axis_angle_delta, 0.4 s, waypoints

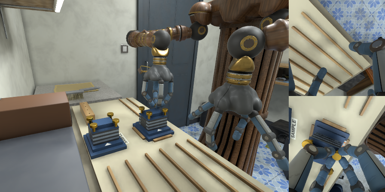R 583 78 127, 7 7 -100, -94 33 -4, 20, tips 0 -19 177, 19 0 177, 1 20 178, -20 0 178. L 531 408 115, 0 0 -100, -100 -6 0, 88, tips 0 54 179, 146 0 158, 0 -54 179, -146 0 157. Camera 951 688 391, -42 -85 -31, -90 44 2

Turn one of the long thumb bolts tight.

right position: 0.0 0.0 0.0; rotation: 0.07 0.07 -1.00 43.5; gripper: 0.5; thumb: 0.0 0.8 -0.4; index: -1.2 0.1 -0.6; middle: -0.1 -1.2 -0.7; ring: 1.3 0.1 -0.7
left position: 0.0 0.0 0.0; gripper: 8.8; thumb: 0.0 0.1 0.0; index: 0.1 0.0 0.0; middle: 0.0 0.0 0.0; ring: 0.0 0.0 0.1
